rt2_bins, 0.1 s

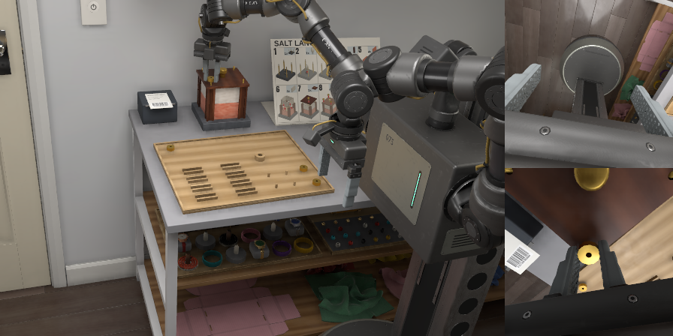R 389 -742 185, 0 0 -100, -85 52 0, 24. L 370 112 307, 0 0 -100, 0 -100 0, 110. Base. Camera 933 1040 982, -32 -79 -52, -94 33 8

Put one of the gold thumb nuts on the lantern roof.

0 128 128 128 128 128 128 226 128 128 128 128 128 128 0 128 128 128
